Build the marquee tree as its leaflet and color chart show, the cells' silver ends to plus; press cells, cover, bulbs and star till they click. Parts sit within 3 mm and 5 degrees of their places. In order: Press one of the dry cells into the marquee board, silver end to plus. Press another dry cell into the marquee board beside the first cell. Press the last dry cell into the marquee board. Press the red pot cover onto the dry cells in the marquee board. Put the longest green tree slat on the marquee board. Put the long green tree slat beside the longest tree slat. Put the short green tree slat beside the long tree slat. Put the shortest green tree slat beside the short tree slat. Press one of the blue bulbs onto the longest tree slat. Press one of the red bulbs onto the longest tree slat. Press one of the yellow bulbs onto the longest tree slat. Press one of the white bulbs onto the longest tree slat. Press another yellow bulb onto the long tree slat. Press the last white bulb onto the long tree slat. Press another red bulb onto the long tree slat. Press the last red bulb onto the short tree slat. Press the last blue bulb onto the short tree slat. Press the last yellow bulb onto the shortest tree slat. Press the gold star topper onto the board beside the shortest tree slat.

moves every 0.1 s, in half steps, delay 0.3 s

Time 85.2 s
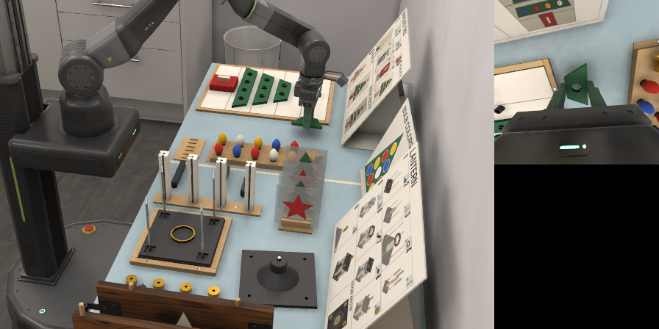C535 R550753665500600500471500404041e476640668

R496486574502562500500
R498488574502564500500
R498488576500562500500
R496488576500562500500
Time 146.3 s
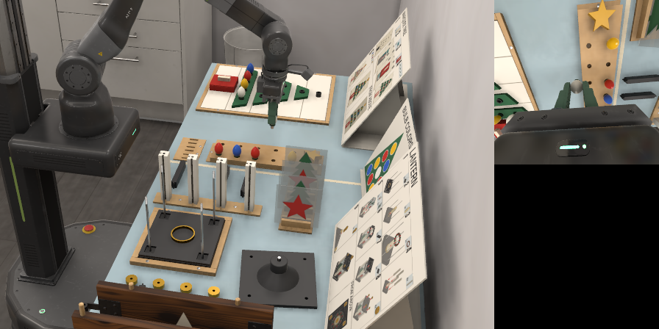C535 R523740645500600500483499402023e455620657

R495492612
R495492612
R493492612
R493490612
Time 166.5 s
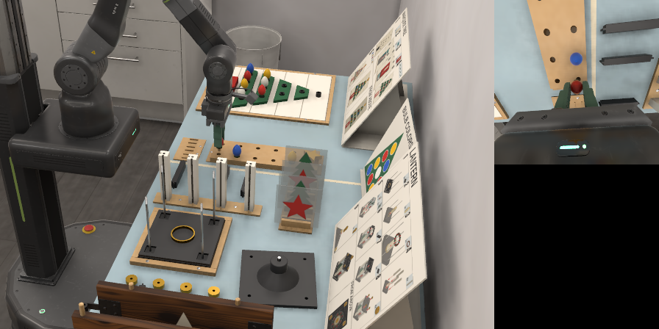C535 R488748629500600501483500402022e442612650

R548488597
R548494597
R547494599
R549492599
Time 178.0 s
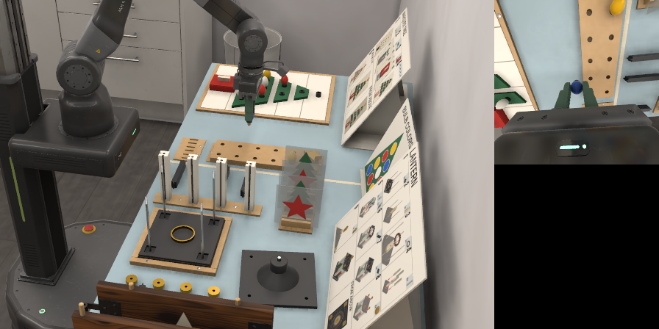C535 R509740649500600499483499401022e446614660

R538492597
R538490597
R538490597
R537492599
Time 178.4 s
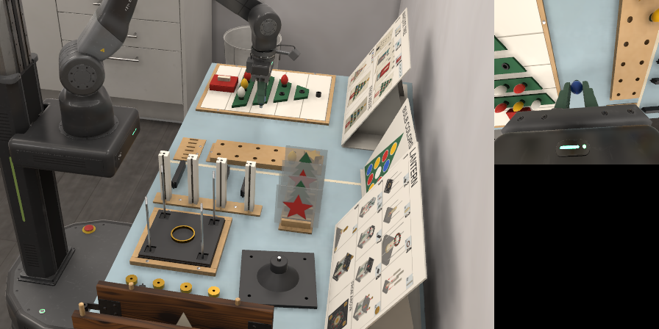C535 R517738670500600499483499401022e449617669

R537496599
R536502595
R532518583
R524534565
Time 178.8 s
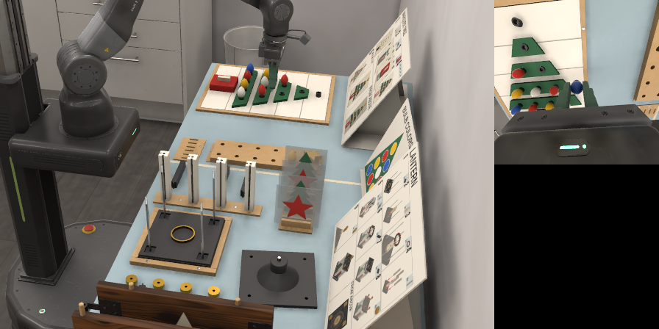C535 R526736692500600499483499402022e453622679

R513538536
R504530514
R500514502
R498504498
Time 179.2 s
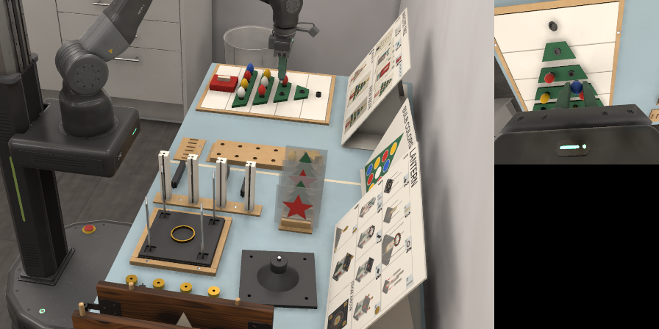C535 R533740710500600499483499402022e459630689

hold
hold
hold
hold
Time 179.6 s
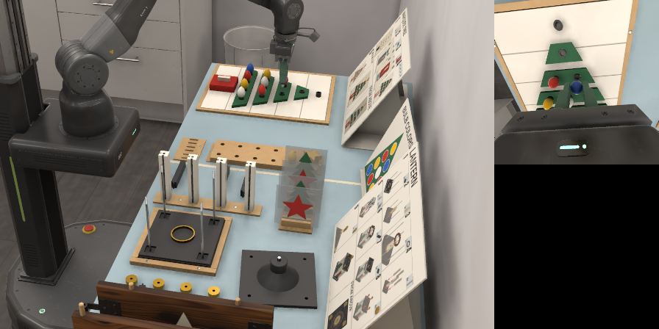C535 R534745712500600499483499401022e461632691

hold
R498498496
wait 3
R498508500
R496520500
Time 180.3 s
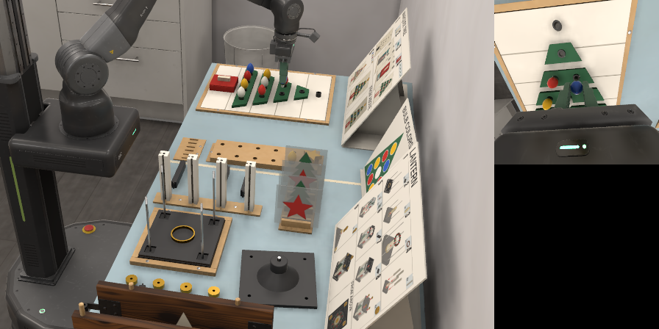C535 R534745712500600499483499401022e461632691

R496526498
R498524498
R498520498
R498518498
R498516498
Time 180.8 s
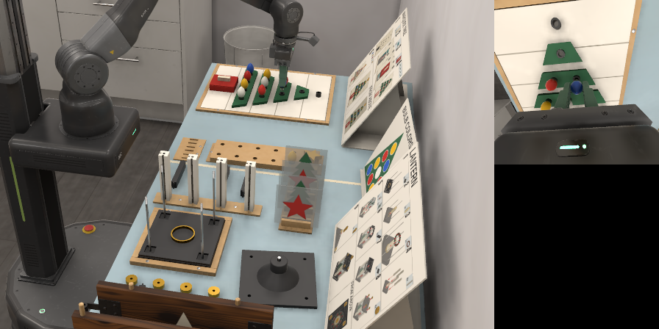C535 R533749712500600499483499401022e462634692

R498518498
R498518498
R498522498
R498522498
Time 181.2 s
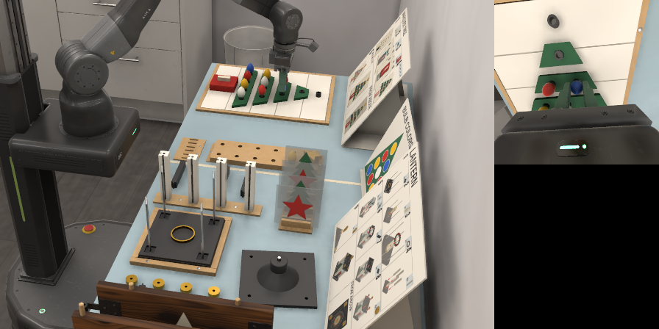C535 R533753712500600499483499401022e464636693

R498520498
R498508498
R498494498
R498492498
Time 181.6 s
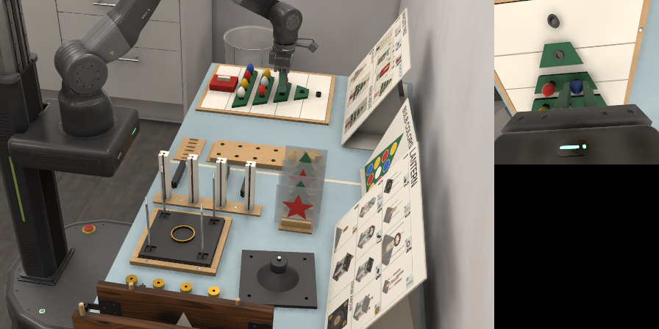C535 R533753712500600499483500401022e464636693

hold
hold
R498490498500500500510
hold
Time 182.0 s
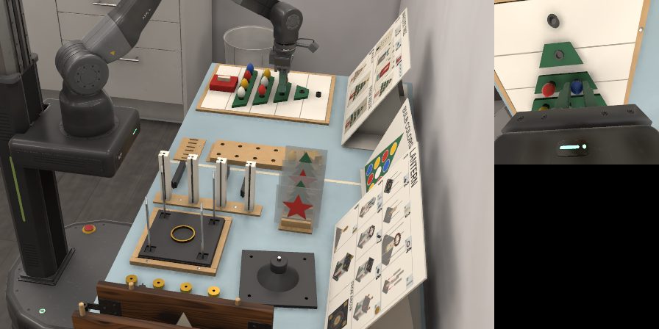C535 R533753712500600499483499401022e464636693

R498492498
hold
hold
hold
R498492498
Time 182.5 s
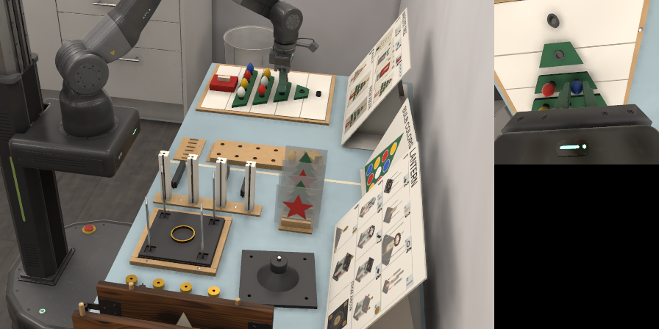C535 R533752712500600499483499401032e464635693

R498474498
R498456486
R497446462
R500454434
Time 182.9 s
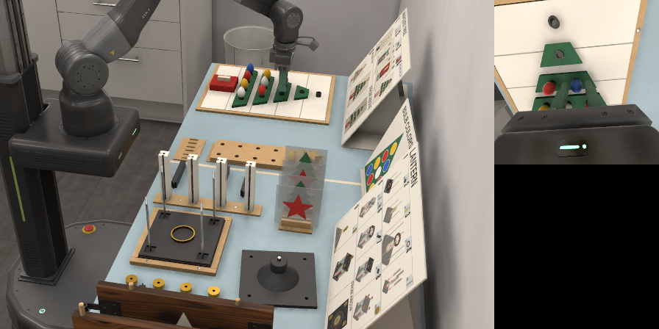C535 R534752712500600499483499401032e463635692

R500472408
R503490392500500500503
R503500388
R501504388
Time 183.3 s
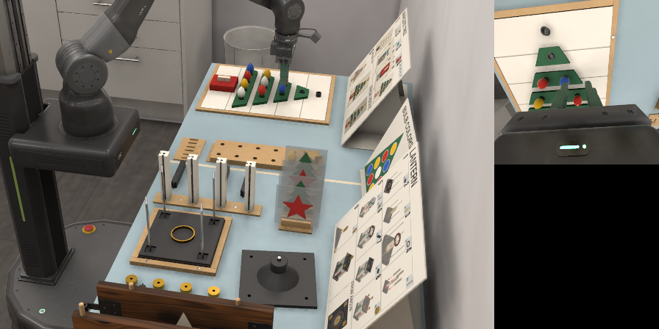C535 R534741702500600500483500401032e460629687

R501506388
R501506386
R501504386
R501504388500500500500
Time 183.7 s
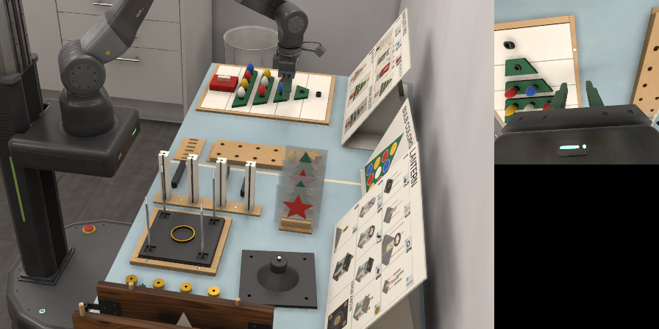C535 R535742678500600500483500401035e461626675

R503506388
R503506388
R501506388
R501504392
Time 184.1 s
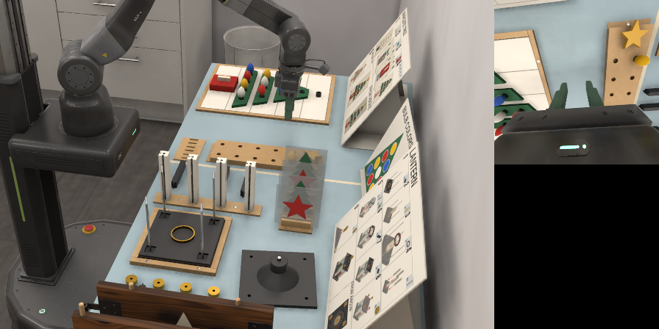C535 R535743656500600500483500401035e463626663

R503504396
R502504414
R500502440
R499500468
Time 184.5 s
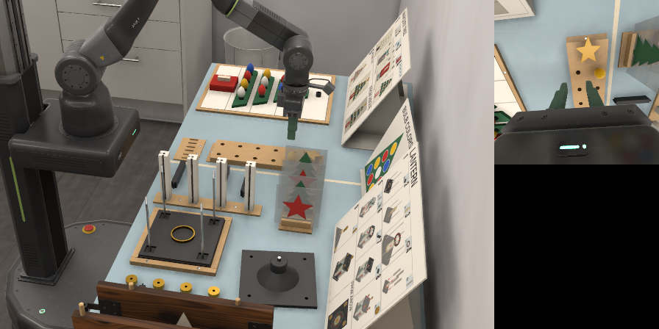C535 R536744629500600500483500401035e466628651

hold
hold
hold
hold
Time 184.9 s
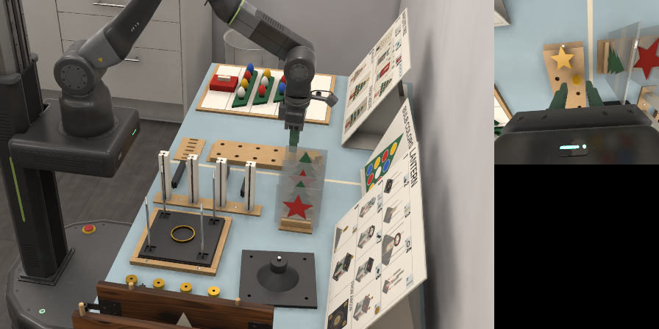C535 R537745618500600500483500401035e468630644

hold
R500500502
hold
R498498502
hold
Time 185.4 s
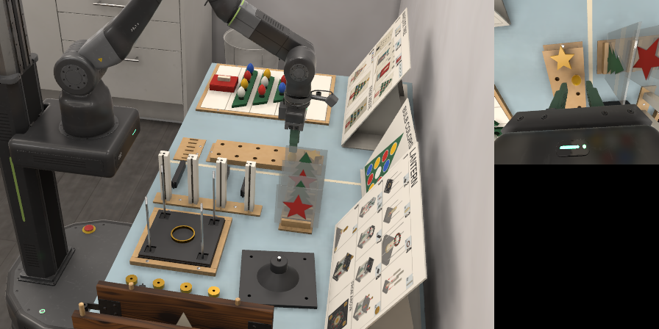C535 R537745618500600500483500401035e468630644

hold
R496510500
R494520500
R494532500
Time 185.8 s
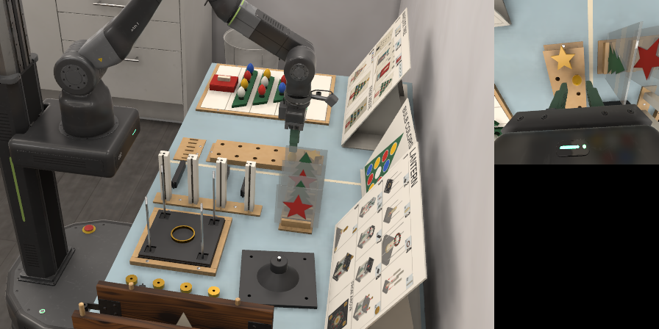C535 R537745618500600500483500401035e468630644

R496538502
R496534502
R498520500502500498500
R498508500
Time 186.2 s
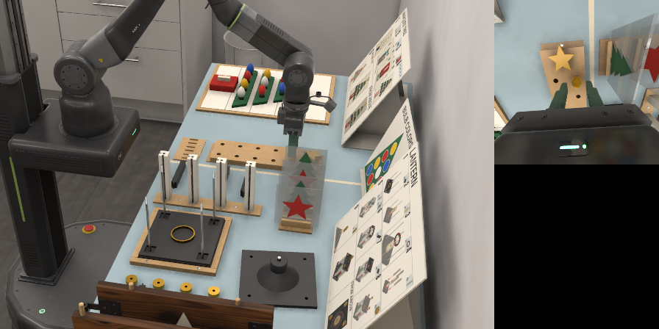C535 R536750618500600500483500401035e469632644

R498502500500500500500
hold
R498498500500500500464
R498498500
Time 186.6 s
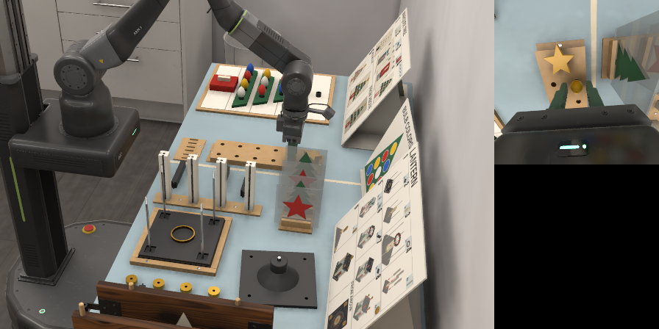C535 R536755618501600501483501401035e471634644

hold
hold
hold
hold
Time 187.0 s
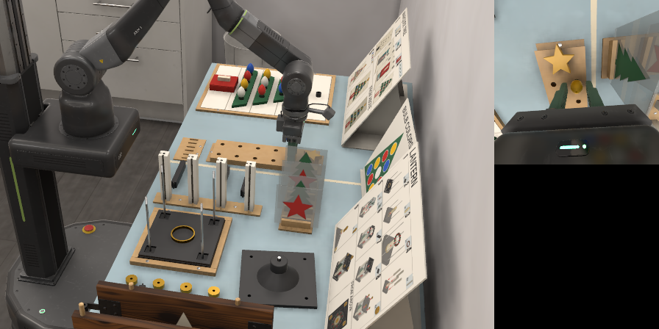C535 R536755618500600501483501401035e471634644

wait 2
R498482500
R500464504
R501446522
R505438546
R508448574
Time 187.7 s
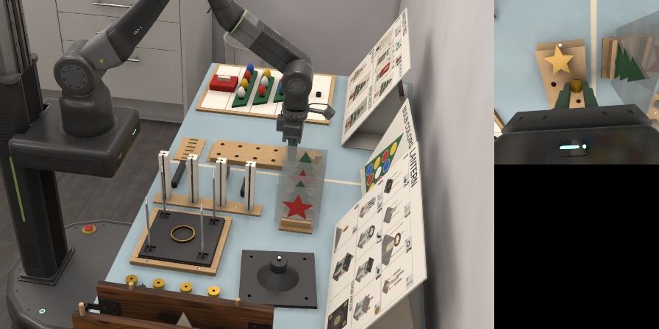C535 R536753618500600501483501401022e471633644

R512466596
R513480608
R513486610
R513490610
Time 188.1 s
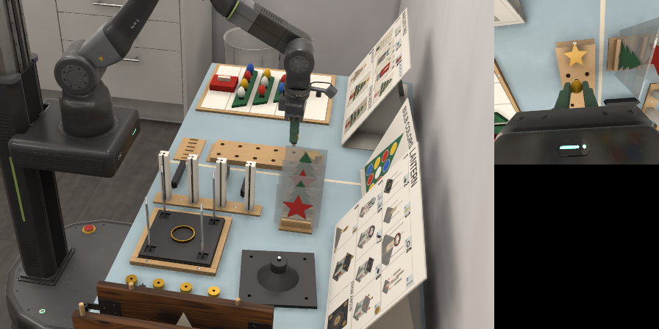C535 R537742628500600500483501401022e466628649

R513492608
R513492608
R513490608
R513490608
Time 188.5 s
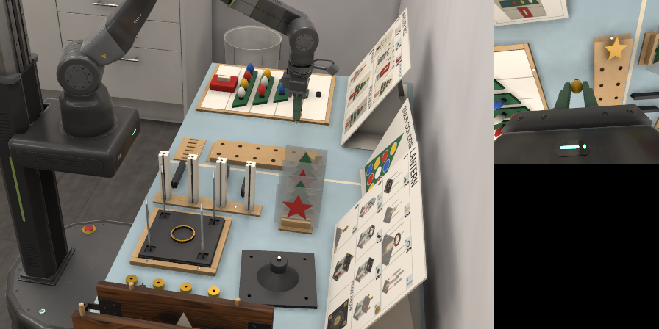C535 R540739648500600500483500401022e465627661

R511490608
R513490608
R513490608
R513494608
